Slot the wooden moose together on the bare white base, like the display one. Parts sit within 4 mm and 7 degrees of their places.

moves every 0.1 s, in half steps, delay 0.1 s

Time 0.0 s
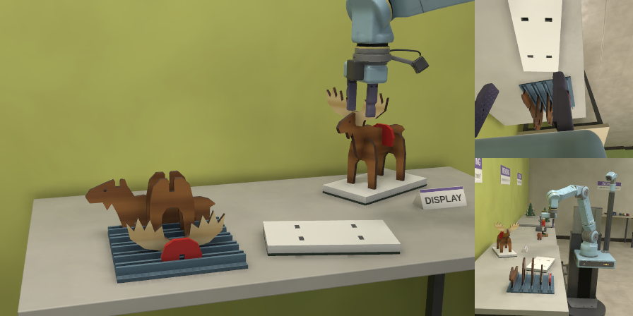C514 R561551544500600499526499403072e632489506

hold
B501500496
B503500487
B507500474
B511500461
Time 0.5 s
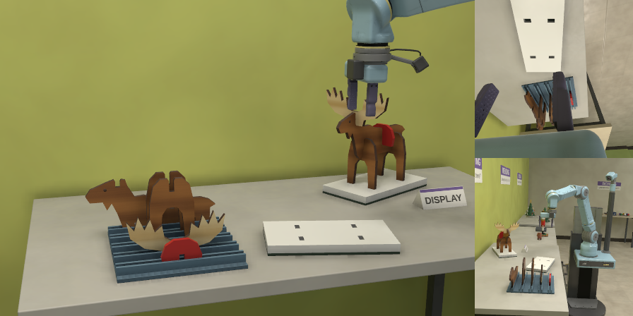C514 R561551547500600500523500403072e631489507

B514501450
B516501440
B518502433
B520504427
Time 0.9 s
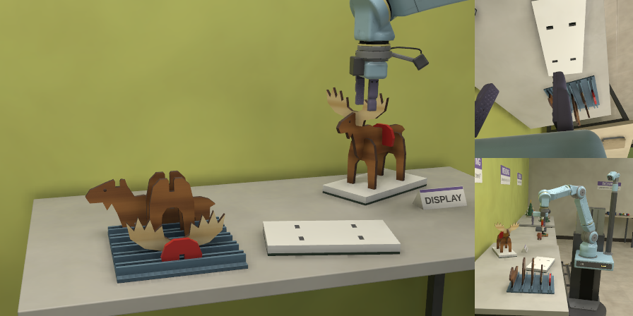C514 R566551563500600499508499400072e629489512

B521504423
B520505425
B519507426
B518507430
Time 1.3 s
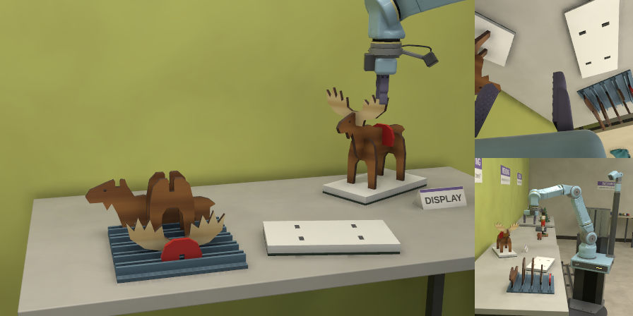C514 R577551584500600499485499401072e627489520

B516507436
B513507445
B510506456
B507505467
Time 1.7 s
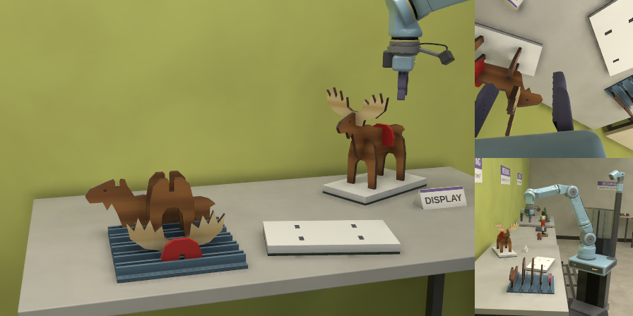C514 R591551598500600499466499406072e628489526

B504503479
hold
hold
hold
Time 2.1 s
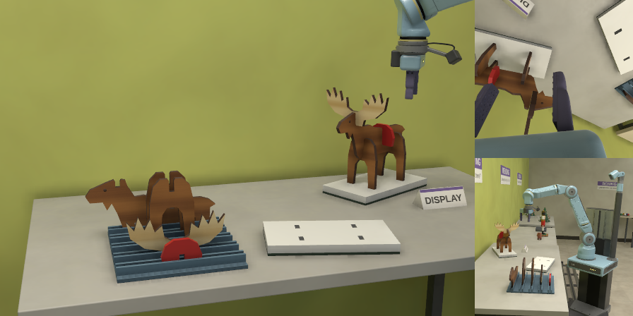C514 R594551600500600499462499407072e628489527

hold
hold
R498498498500502500460
R485494493500508498460
R469488488498518496460
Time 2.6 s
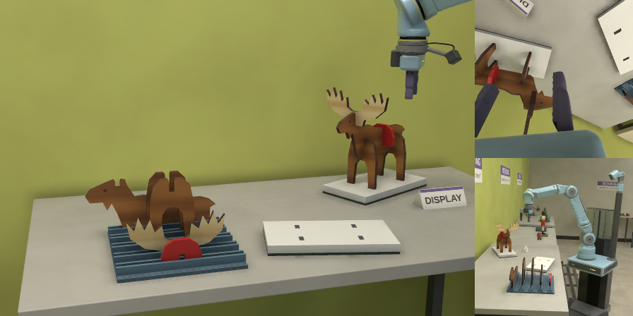C514 R594551600500600499462499408069e628489527

R453482480496528494465
R444478476494534494500
R438480473494536494500
R438488473494536494500
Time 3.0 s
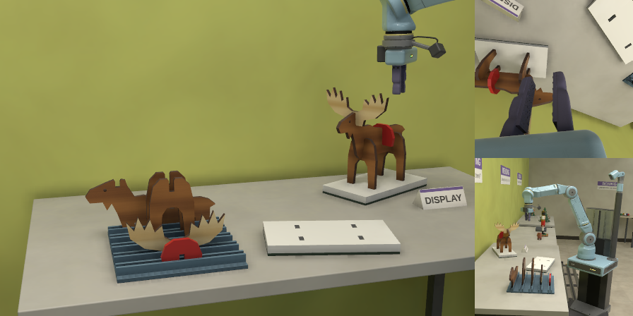C514 R583546595504600496442499418022e622491527

R438494473494538494500
R438500471494536494500
R438510473492536493500
R436516471490538495500
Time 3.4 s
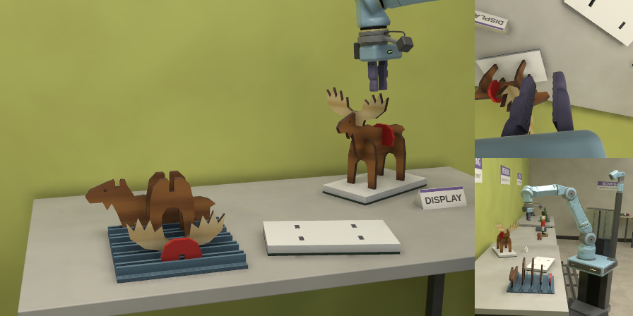C514 R570545589507599491422500437022e613494529

R438518473492536495500
R436518471492536495500
R434520471492538497500
R436520473490538497500
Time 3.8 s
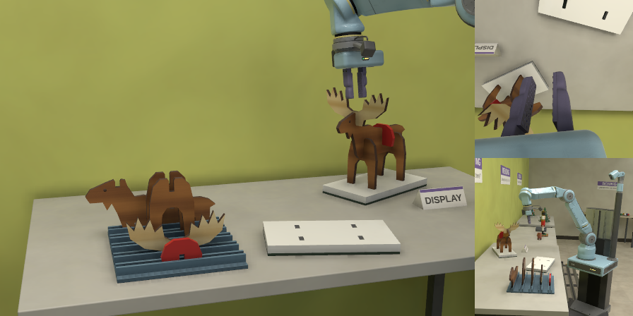C514 R556549583507598482408500461022e605498531

R436518471490536497500
R436520473492536499500
R436520473492536499500
R436518473490538499500
